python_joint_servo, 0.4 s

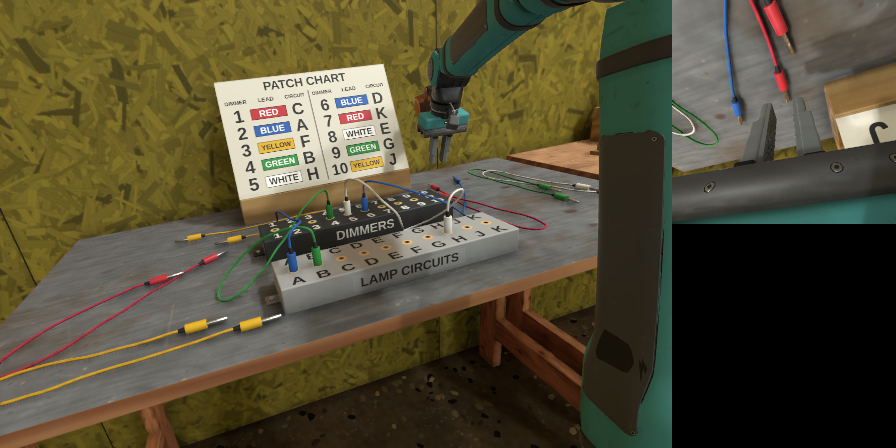R joints 30 5 100 3 58 -11, 679 -350 96, 28 -11 -95, 35 94 0, 18. Camera 4 355 312, 81 -46 -36, -53 -84 -11
arm.servo_j([0.530, 0.090, 1.739, 0.056, 1.004, -0.194])
arm.gripper.move(0.018)

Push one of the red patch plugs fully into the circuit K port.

arm.servo_j([0.540, 0.087, 1.777, 0.077, 0.932, -0.234])
